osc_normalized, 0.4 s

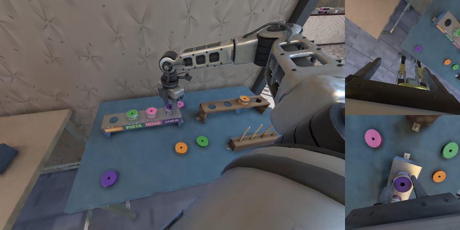R 455 -280 109, 0 0 -100, -99 -11 0, 45. L 357 188 351, 0 0 -100, 0 -100 0, 110. Base. Head -35 46. Camera 106 -46 494, 57 -40 -72, -57 -82 0

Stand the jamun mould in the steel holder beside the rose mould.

[-0.001, 0.001, -0.055, 0.000, 0.000, 0.000, 0.36, 0.000, 0.000, 0.000, 0.000, 0.000, 0.000, -1.00, 0.000, 0.000, 0.000, 0.000, 0.000]
